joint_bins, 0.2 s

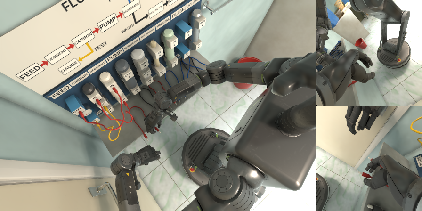R joints 51 3 -74 74 -116 55 166, 393 164 12, -11 3 -99, 22 98 1, 24, tips 15 27 124, 24 66 126, 6 66 125, -9 40 65, -22 40 58. L joints 45 73 -66 105 -69 73 86, 297 307 61, 0 0 -100, 42 91 0, 20, tips 15 -29 125, 24 -64 125, 6 -65 125, -10 -40 66, -22 -39 60. Torso joints 378. Base. Camera 151 279 972, 31 -23 -92, -79 -61 -11

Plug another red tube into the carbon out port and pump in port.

129 117 142 88 172 142 96 63 128 128 128 128 128 128 128 128 128 127 128 129 129 127 129 128 128 128 128 128 128 128 53 128 128 128 128 128 128 128 128 128 128 128 128 128 128 128 128 128 128 128
